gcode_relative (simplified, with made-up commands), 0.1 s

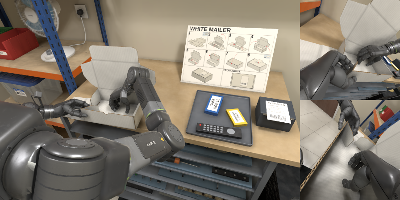R 502 -10 867, 1 1 -100, 3 100 1, 45, tips 16 17 124, 21 80 125, 4 76 125, -13 78 122, -27 80 109. L 416 114 898, 12 -92 -37, -99 -15 5, 27, tips 15 -26 124, 21 -68 125, 4 -68 125, -13 -64 122, -28 -66 109. Base. Camera -96 -415 1470, 72 31 -62, 34 -94 -7

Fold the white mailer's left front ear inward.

T1 G91 G1 X0.0 Y0.0 Z0.0 A0.0 B0.0 C0.0 S27.2
T1 M100 (thumb) -0.2 -1.8 0.8
T1 M100 (index) -0.1 1.7 1.2
T2 G91 G1 X-0.1 Y3.6 Z1.0 A0.0 B0.0 C0.0 S36.0
T2 M100 (thumb) 0.0 -2.6 1.1
T2 M100 (middle) 0.0 1.9 1.0
